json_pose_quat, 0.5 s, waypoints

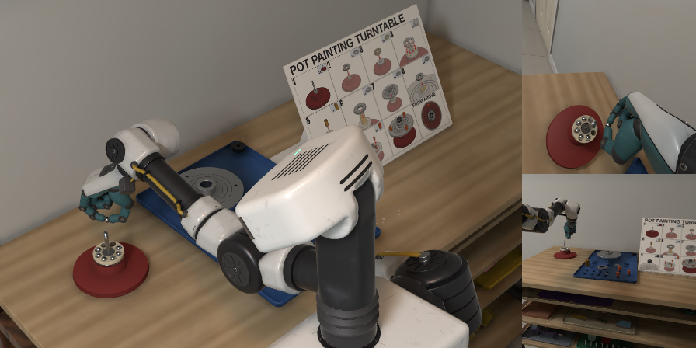R 739 -126 847, 0 0 -100, 82 57 0, 1, tips 18 34 106, 18 56 108, 7 44 65, -10 42 58, -21 41 53. Base. Camera -365 501 1930, 58 -54 -62, -68 -73 0
{"arm": {"position": [0.739, -0.126, 0.847], "rotation": [0.000, -0.462, -0.887, 0.001], "gripper": 0.001, "thumb": [0.018, 0.034, 0.106], "index": [0.018, 0.056, 0.108], "middle": [0.007, 0.044, 0.065], "ring": [-0.010, 0.042, 0.058], "little": [-0.021, 0.041, 0.053]}, "base": [0.000, 0.000, 0.000]}

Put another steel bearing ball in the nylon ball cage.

{"arm": {"position": [0.739, -0.128, 0.790], "rotation": [0.001, -0.463, -0.887, 0.001], "gripper": 0.000, "thumb": [0.018, 0.037, 0.105], "index": [0.019, 0.053, 0.106], "middle": [0.007, 0.044, 0.066], "little": [-0.021, 0.040, 0.053]}}
